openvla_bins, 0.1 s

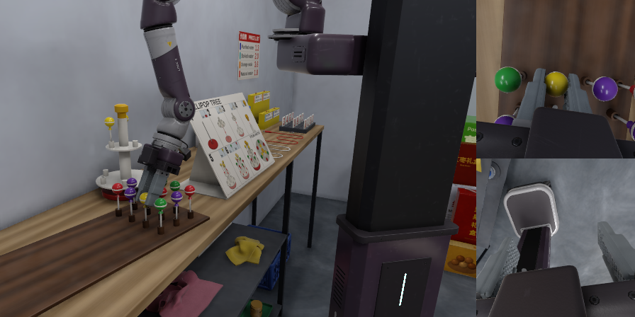R 500 -260 1213, -2 96 28, 98 -4 22, 94. L -211 93 810, -31 95 -10, -78 -19 60, 25. Base. Camera 401, 3 -96 -28

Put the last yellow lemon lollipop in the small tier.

128 128 128 128 128 128 255 128 118 125 128 128 128 42 128 128 128
